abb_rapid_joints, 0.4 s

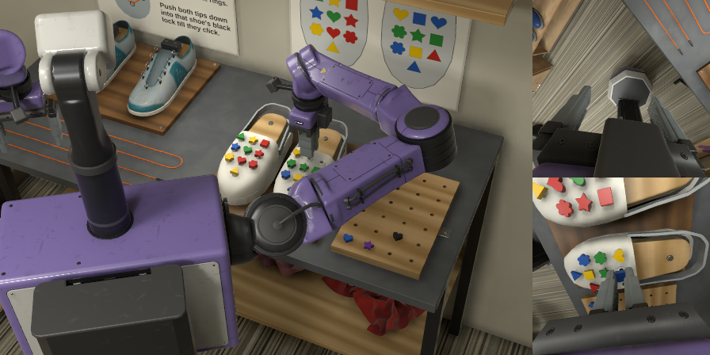R joints 133 73 41 109 70 96 -54, 462 -376 111, 0 0 -100, 82 -57 0, 16. L joints 151 38 44 112 -22 -91 76, 439 176 246, 0 0 -100, 0 -100 0, 94. Torso joints 701. Base. Camera -782 -146 1263, 71 -8 -70, -15 -99 -4
T_ROB_R: MoveAbsJ [133.0,72.5,41.4,108.8,70.2,95.6,-54.2], vmax, fine, tool0;
T_ROB_R: g_MoveTo 15.5;
T_ROB_L: MoveAbsJ [150.6,38.4,43.5,112.1,-22.0,-90.6,76.1], vmax, fine, tool0;
T_ROB_L: g_MoveTo 94.0;
Set_torso [701.0];
Set_base [0.0,0.0,0.0];

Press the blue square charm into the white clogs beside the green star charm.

T_ROB_R: MoveAbsJ [129.7,72.0,41.0,108.3,70.6,91.4,-52.3], vmax, fine, tool0;
T_ROB_R: g_MoveTo 0.4;
T_ROB_L: MoveAbsJ [150.5,38.3,43.5,111.9,-22.0,-90.7,76.0], vmax, fine, tool0;
Set_base [0.3,0.1,0.0];
